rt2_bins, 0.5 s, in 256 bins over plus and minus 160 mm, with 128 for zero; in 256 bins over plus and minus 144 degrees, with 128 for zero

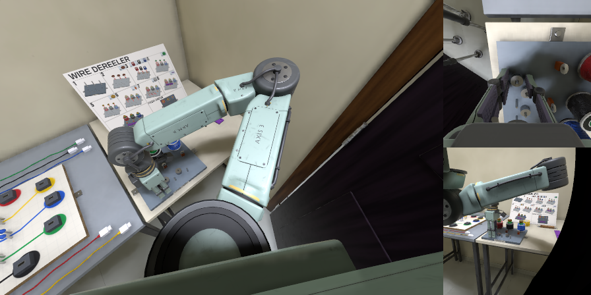R 467 168 814, 0 0 -100, 84 55 0, 32. Base. Head -10 54. Camera 228 -12 1337, 58 -10 -81, -17 -99 0

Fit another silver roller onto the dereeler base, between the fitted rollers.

0 145 128 184 128 128 128 176 128 128 128 128 128
